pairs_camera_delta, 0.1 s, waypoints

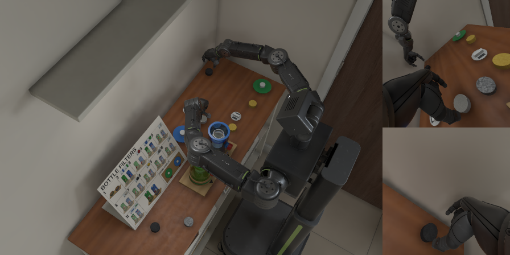R 98 -349 2132, 0 53 85, -78 -54 33, 39, tips 12 4 104, 13 74 106, 6 37 62, -8 34 55, -18 32 50. L 61 -75 1967, 0 54 84, -41 77 -49, 39, tips 13 -4 105, 13 -74 106, 5 -36 62, -8 -34 56, -18 -33 50. Base. Camera 1704, 0 -53 -85

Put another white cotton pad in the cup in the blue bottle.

R: position x=+2 y=+4 z=+5 rotation rx=-0.1 ry=-0.1 rz=-0.1 grip=-1 thumb thumb_x=+0 thumb_y=+0 thumb_z=+0 index index_x=+0 index_y=+0 index_z=+0 middle middle_x=+0 middle_y=+0 middle_z=+0 ring ring_x=+0 ring_y=+0 ring_z=+0 little little_x=+0 little_y=+0 little_z=+0 | L: position x=+0 y=+3 z=+5 rotation rx=+0.3 ry=-0.3 rz=-0.5 grip=-1 thumb thumb_x=+0 thumb_y=+0 thumb_z=+0 index index_x=+0 index_y=+0 index_z=+0 middle middle_x=+0 middle_y=+0 middle_z=+0 ring ring_x=+0 ring_y=+0 ring_z=+0 little little_x=+1 little_y=+0 little_z=-1 | base forward=+0 left=+0 turn_left=+0.0
